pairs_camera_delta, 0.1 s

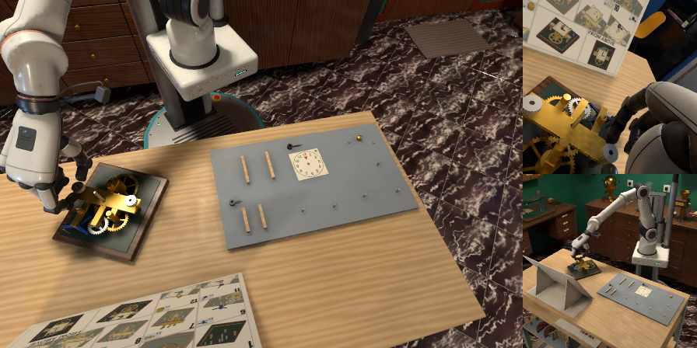R -411 35 641, -4 50 87, -24 84 -49, 14, tips 20 41 154, 29 89 157, 9 64 102, -14 59 90, -31 58 81. Base. Camera 661, 5 -49 -87

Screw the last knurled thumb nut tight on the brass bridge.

position x=+0 y=+0 z=+0 grip=-8 thumb thumb_x=-12 thumb_y=+6 thumb_z=+0 index index_x=+11 index_y=-6 index_z=-1 middle middle_x=+0 middle_y=+0 middle_z=-1 ring ring_x=+0 ring_y=+0 ring_z=+0 little little_x=+1 little_y=+0 little_z=-1 | base forward=+0 left=+0 turn_left=+0.0
